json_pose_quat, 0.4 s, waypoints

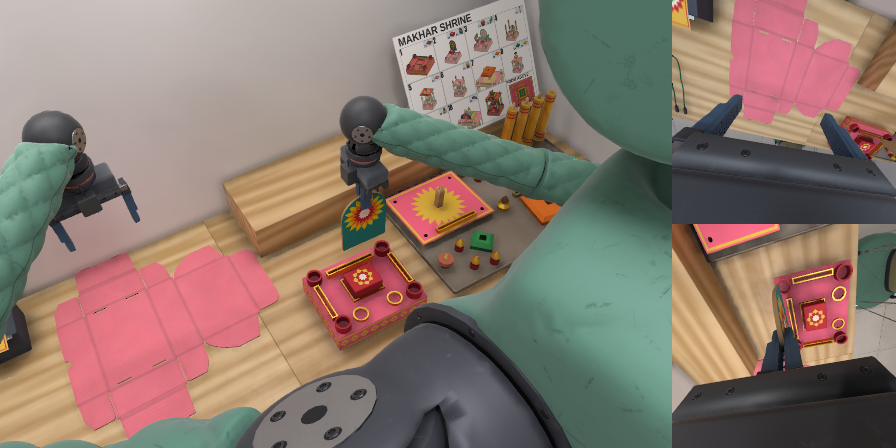R 655 -174 231, 0 0 -100, -100 9 0, 4. L 809 303 318, 0 0 -100, 0 -100 0, 110. Base. Camera 7 294 1043, 57 -35 -74, -56 -83 -4
{"right": {"position": [0.655, -0.174, 0.231], "rotation": [0.000, -0.673, 0.739, -0.001], "gripper": 0.004}, "left": {"position": [0.809, 0.303, 0.318], "rotation": [0.000, 1.000, 0.000, -0.001], "gripper": 0.110}, "base": [0.000, 0.000, 0.000]}

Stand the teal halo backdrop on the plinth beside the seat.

{"right": {"position": [0.645, -0.124, 0.211], "rotation": [0.001, -0.673, 0.739, 0.000], "gripper": 0.000}, "left": {"position": [0.809, 0.304, 0.317]}}
